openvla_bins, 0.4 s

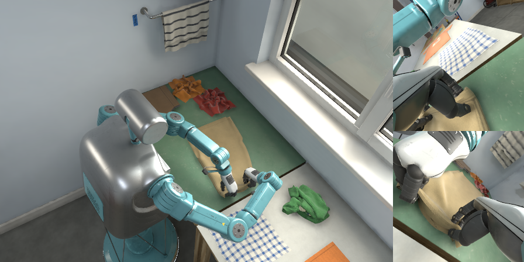R 260 258 1599, -6 57 82, -45 -75 48, 5, tips 19 30 123, 27 49 124, 5 51 123. L 151 308 1556, -6 60 80, -63 -64 44, 16, tips 14 -17 124, 21 -47 125, 4 -49 125. Base. Camera 2218, 3 -62 -78

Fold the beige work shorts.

128 128 128 128 128 128 0 128 133 127 127 123 127 128 123 128 128 128 128 128 128 128 0 130 110 122 127 140 123 128 135 125 128 128 128
